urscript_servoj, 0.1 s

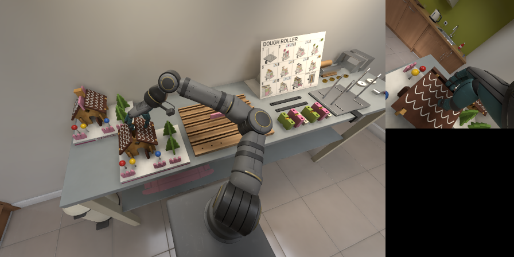R joints 46 83 110 103 -53 65 -32, 426 216 1010, 0 21 -98, 0 98 21, 33, tips 12 17 105, 18 62 105, 3 62 106. Torso joints 504. Base. Head -18 52. Camera 11 135 1469, 59 -19 -79, -31 -95 0
servoj([0.8069, 1.4405, 1.9218, 1.7900, -0.9243, 1.1393, -0.5620])
rq_move(151)
set_thumb([0.012, 0.017, 0.105])
set_index([0.018, 0.062, 0.105])
set_middle([0.003, 0.062, 0.106])
set_torso([0.504])
set_base([0.000, 0.000, 0.0000])
set_head([-0.3136, 0.9068])

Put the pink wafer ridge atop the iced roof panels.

servoj([0.8011, 1.4058, 1.9549, 1.7588, -0.8968, 1.1657, -0.5470])
rq_move(150)
set_thumb([0.012, 0.016, 0.105])
